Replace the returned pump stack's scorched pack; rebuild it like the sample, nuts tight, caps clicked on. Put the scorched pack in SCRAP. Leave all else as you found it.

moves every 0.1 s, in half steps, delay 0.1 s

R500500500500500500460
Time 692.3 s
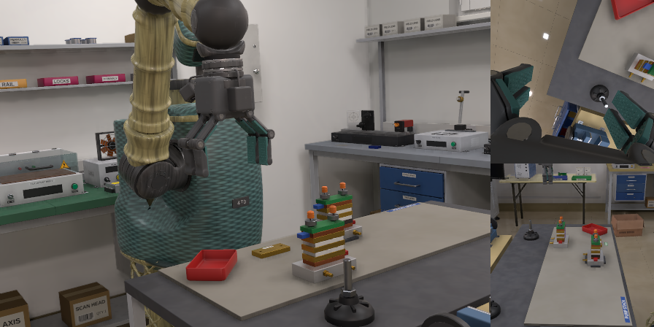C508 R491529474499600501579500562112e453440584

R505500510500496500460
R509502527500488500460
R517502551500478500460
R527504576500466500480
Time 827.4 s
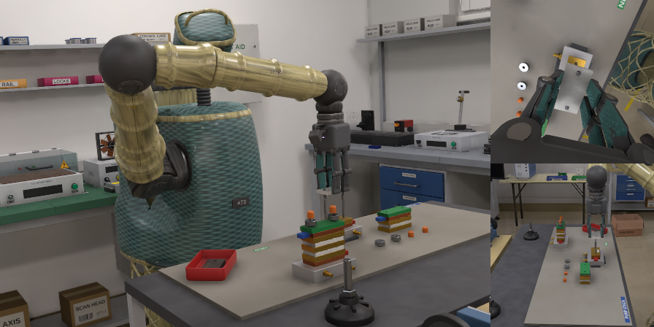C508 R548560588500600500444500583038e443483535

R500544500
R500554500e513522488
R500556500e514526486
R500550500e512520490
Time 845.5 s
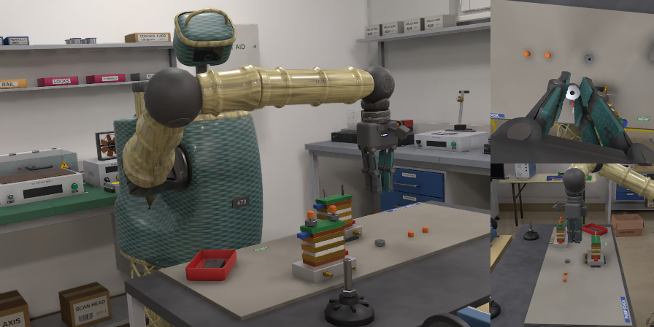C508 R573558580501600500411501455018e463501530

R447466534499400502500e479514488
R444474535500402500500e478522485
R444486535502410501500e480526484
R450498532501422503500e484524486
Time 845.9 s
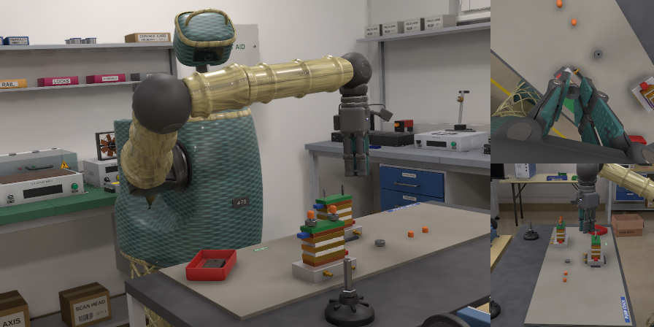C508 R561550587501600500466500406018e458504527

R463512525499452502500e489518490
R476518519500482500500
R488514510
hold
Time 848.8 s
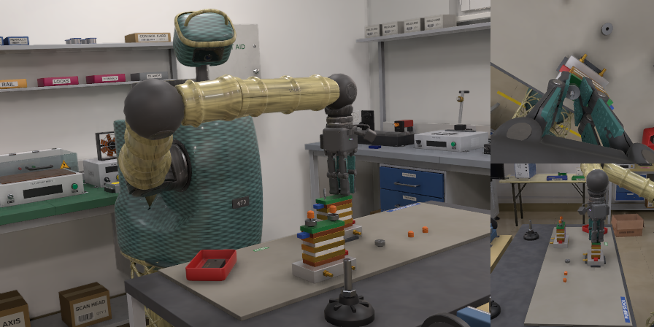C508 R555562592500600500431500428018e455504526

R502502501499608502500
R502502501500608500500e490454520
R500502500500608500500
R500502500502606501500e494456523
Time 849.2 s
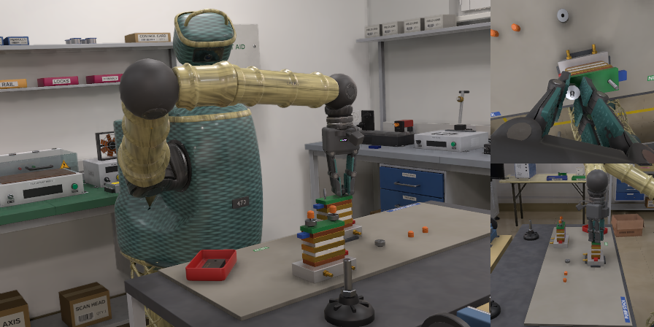C508 R555563593500600500400500501018e453495530

R502502501501606503500e495458524
R502502501501608503500e497454526
R502502501499608502500e495450530
R502502501499606502500
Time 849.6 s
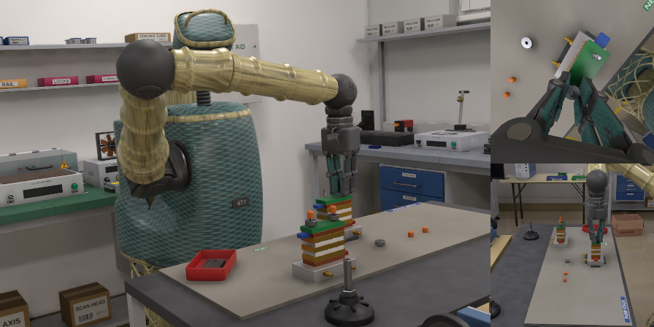C508 R555563593500600500432500573018e451484535

R502502501500606500500e495446537
R502502501500608500500e497448537
R502502501499608502500
R502502501499606502500e499444549
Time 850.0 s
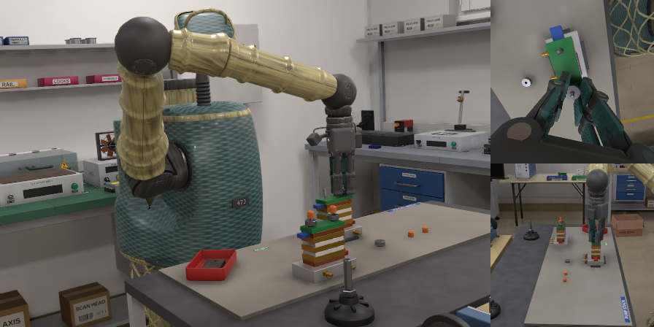C508 R555563593501600500507500600018e450473543

R502502501500606500500
R503502499500606500500e501444554
R503502499499606502500
R503502499500608500500e505444566
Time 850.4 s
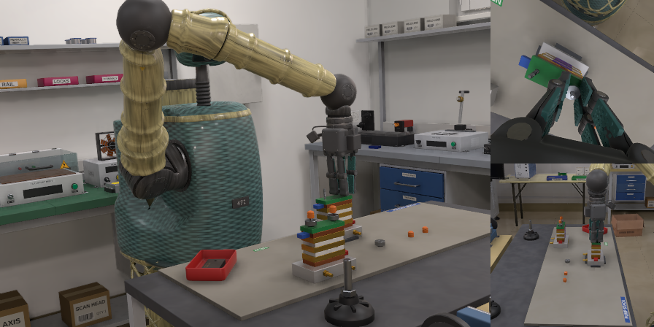C508 R555563593500600500577500564018e450460555

R503502499500608500500
R503502499500606500500e511444579
R503502499499606502500e514446582
R503502499499606502500e519448588
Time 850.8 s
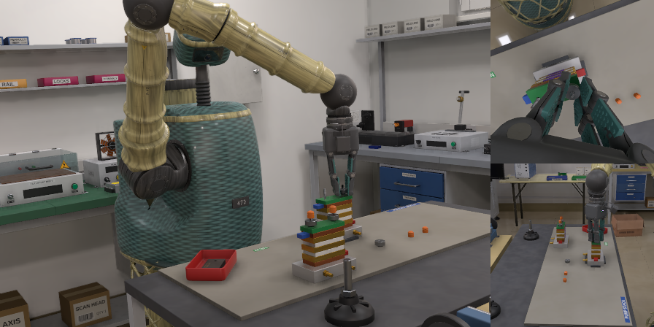C508 R555563593500600501599500488018e451448570

R503500499497604501500e522452591
R503500499497584501500
R503500499498560499500
R503500497498532499500
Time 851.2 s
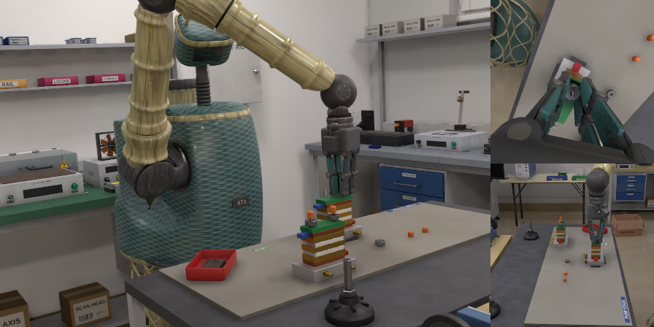C508 R554563593500600500565501424018e455438588

hold
R503500497500502500500
hold
hold
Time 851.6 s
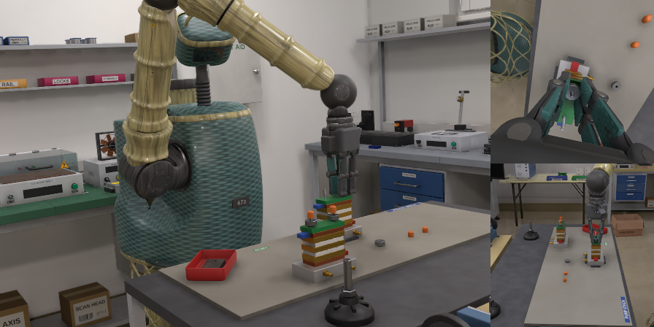C508 R554563593500600500553501415018e456436592

R503500497498498499519
hold
hold
hold
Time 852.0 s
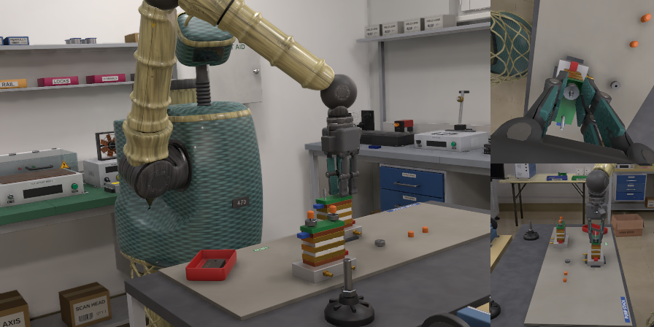C508 R555563592500600500553500415034e456436593

R499500502500494500500
R499500502500470500500e491512467
R499500502500442500500
R500500500500416500500e482536423
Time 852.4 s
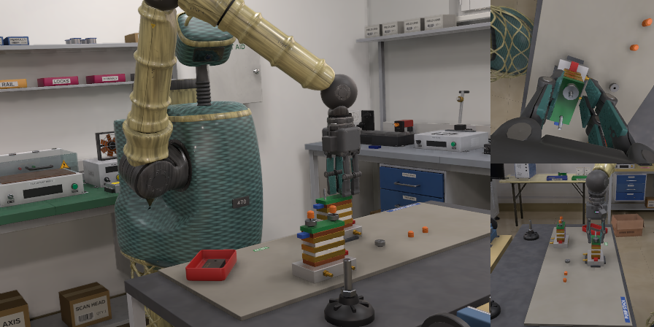C508 R555563593500600500561500421037e456437590

R499500502500400500500
R500500500500394500500e483554408
R500500500500394500500
R500502500500394500500e490558417
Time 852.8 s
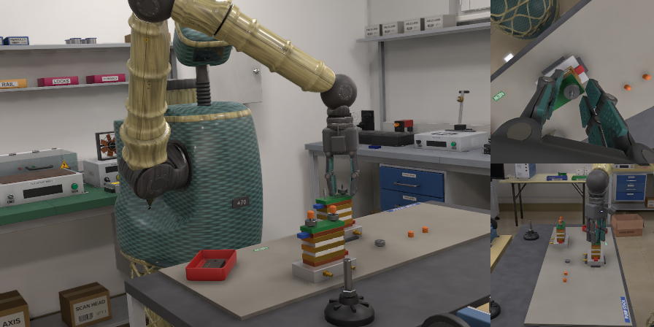C508 R555563593500600500598500480037e452447572

R499500502500394500500
R500500500500394500500e494560430
R499500502500394500500
R500502500500394500500e500560442
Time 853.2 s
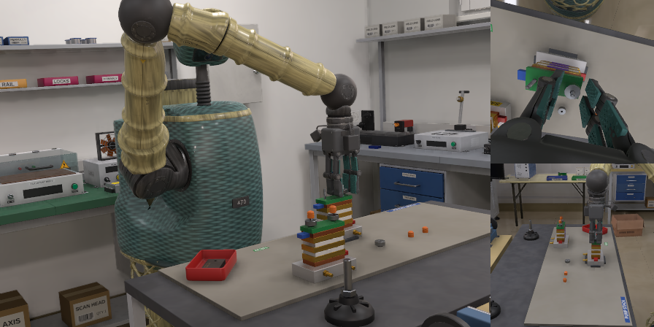C508 R555563593500600500582500557037e450459556

R501500503500394500500e501562445
R502500501500394500500
R500500500500394500500e503556456
R499500502500394500500
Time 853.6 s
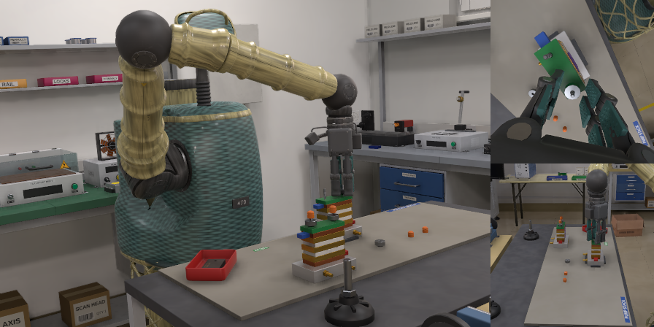C508 R555563592500600500515500599037e450472544

R499502502500394500500e506554462
R499500502500392500500
R500500500500392500500e507552469
R502500501501394498500
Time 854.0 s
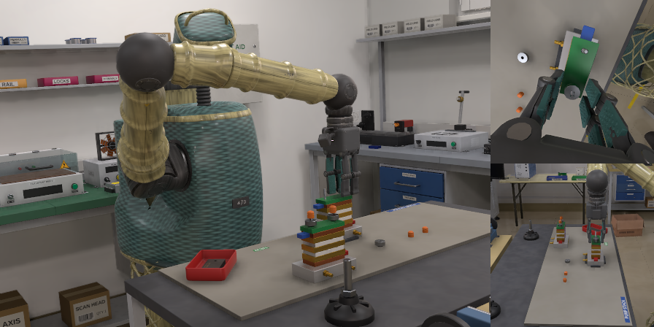C508 R555563592500600500438500579037e451483536

R502502501501394498500e508550473
R499500502500394500500e510550474
R499500502500394500500
R500500500500394500500e510546480
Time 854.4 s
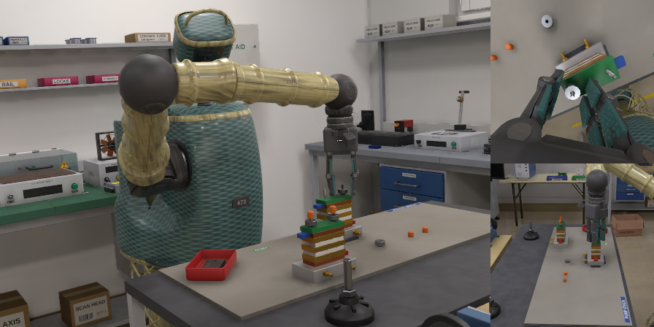C508 R555563593500600500400500509037e453495530

R500500500500392500500
R500502500501392498500e510544485
R501500503501394498500e510544485
R499500502500394500500e511540487
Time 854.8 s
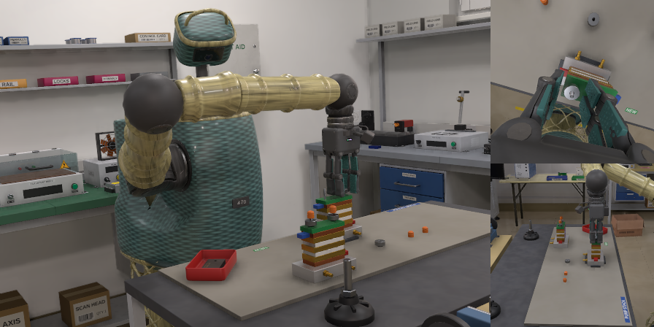C508 R555563592500600500425500434037e455504526

R500500500498398499500e510538489
R500500500498416499500
R499500502500440500500
R501500503500468500500e504514495
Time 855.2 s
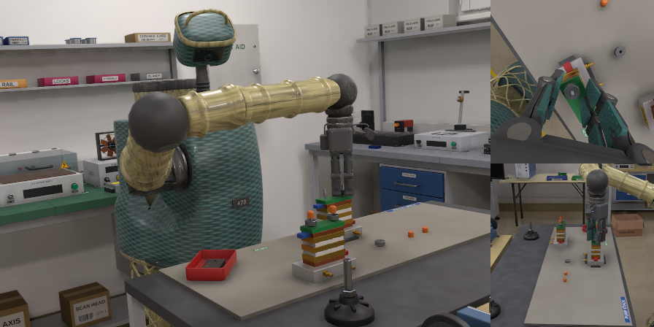C508 R555563592500600500489500401037e457512524

R502500501500490500500
hold
R500500500500500500500
hold
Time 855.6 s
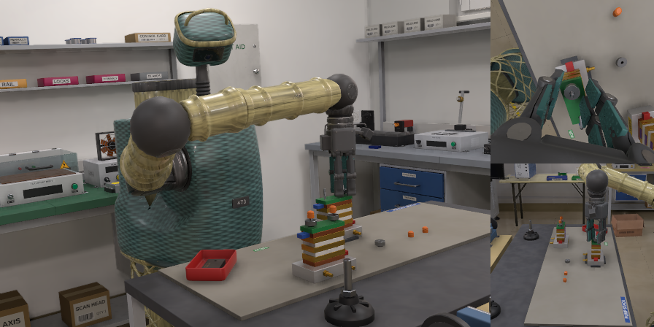C508 R555563592500600500504500400037e458514523

R500500500500500500463
hold
hold
hold
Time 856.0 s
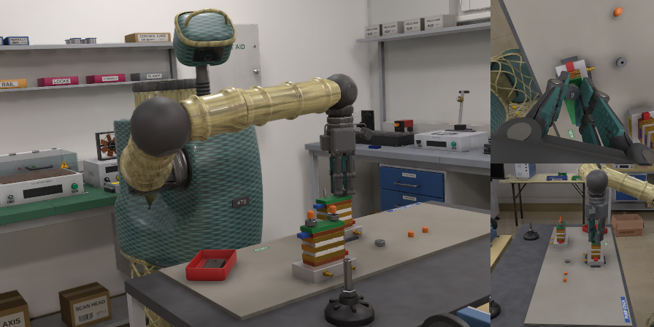C508 R555563592500600500504500400019e457514523

R500498500500506500500
R500498500500530500500
R500498500500558500500e493478506
R500498500500582500500e493472508
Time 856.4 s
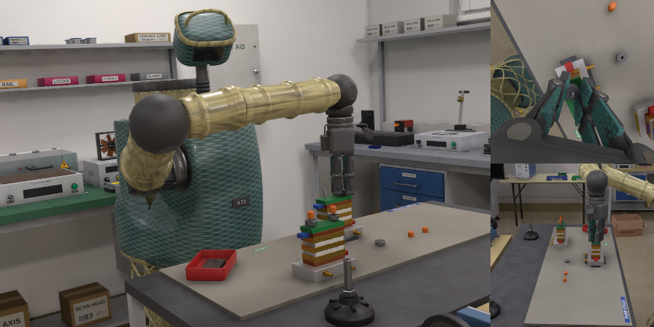C508 R555563592500600500488500401018e457512523

R500498500500598500500e491464512
R500498500499606502500e491460514
R500498500499608502500
R500498500500608500500e490456515
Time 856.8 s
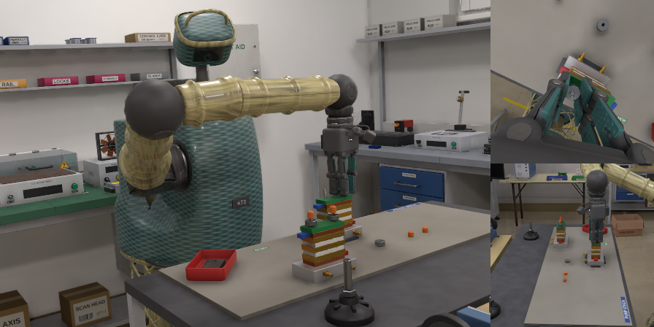C508 R555563592500600500424500435018e455505525

R500498500500606500500
R500498500499606502500e494454521
R502498501499608502500e492458521
R502498501500606500500
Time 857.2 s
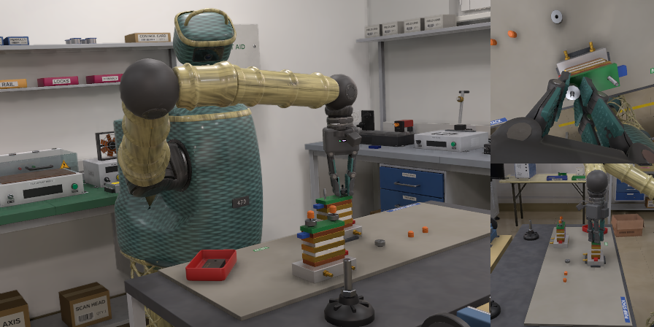C508 R555563592500600500401500511018e453496529

R500498500500606500500e491452524
R500498500499608502500
R500498500499608502500e495448530
R502498501499606502500
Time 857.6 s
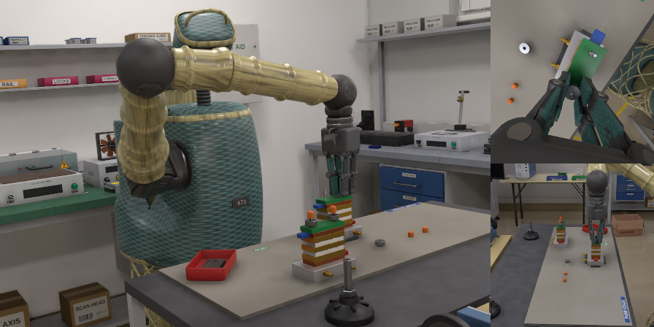C508 R555563593500600500440500580018e451485535

R502498501500606500500e496448535
R502498501500606500500
R502498501501606503500e497446542
R502498501499608502500e499448544
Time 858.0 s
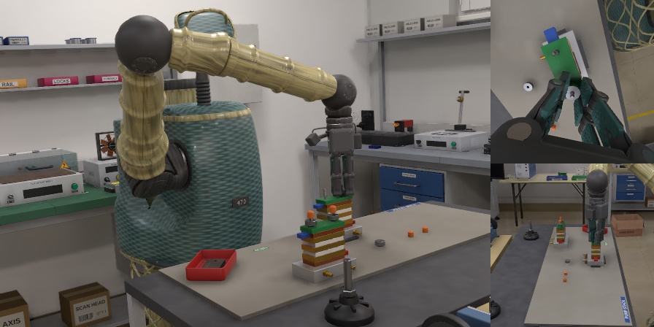C508 R555563593500600500516500599018e450473543

R502498501500608500500
R502498501500606500500e499442555
R503498499500606500500
R503498499500608500500e504442565
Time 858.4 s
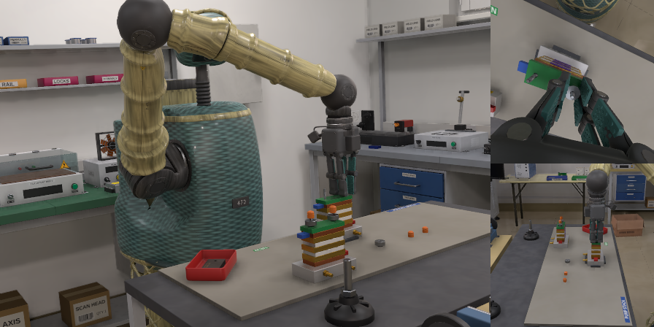C508 R555563593500600500583500556018e450461553

R503498499500608500500
R503498499500606500500e510442576
R503498499499606502500e513446580
R503498499499606502500e517448587
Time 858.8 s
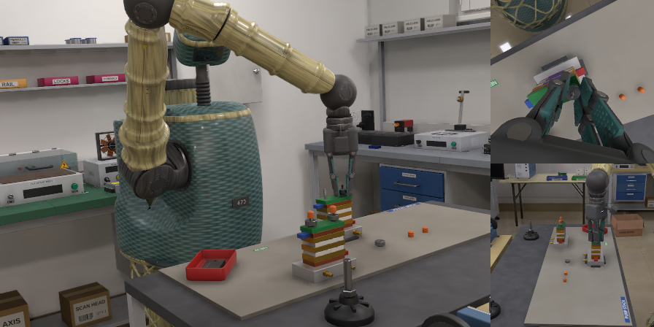C508 R555563593500600501597500478018e451449569

R503496499497602501500e518450590
R503496499497584501500
R503496499497560501500
R503496499498532499500
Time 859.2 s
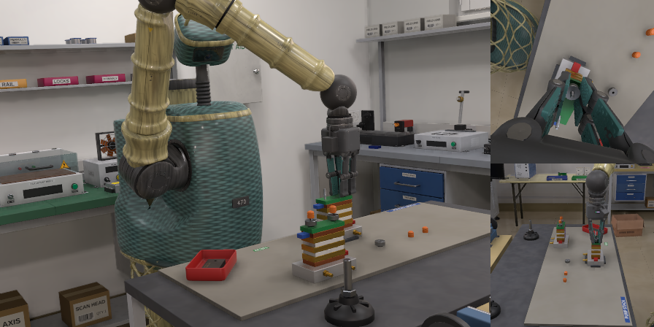C508 R554563593500600500561500421018e455439586

R503496497500510500500
hold
hold
R501496498498498499519
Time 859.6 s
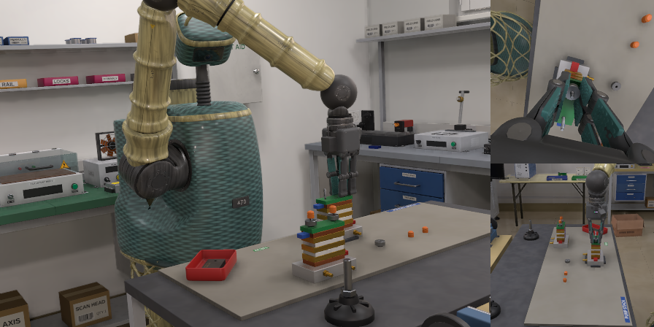C508 R555563593500600500553500415018e456437591

hold
hold
R501500503
R501502503500496500500
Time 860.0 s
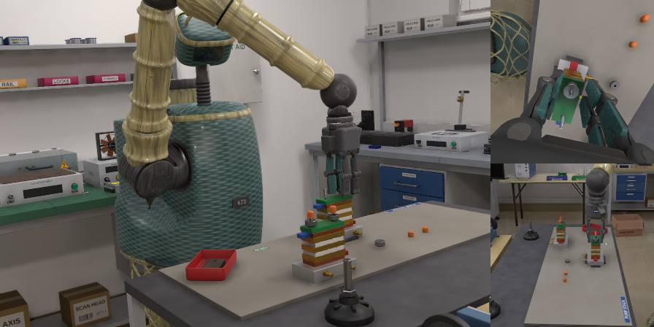C508 R555563592500600500553500415037e456437591

R499500502500470500500e494516466
R499500502500442500500
R498502499500418500500e484538422
R500500500500400500500
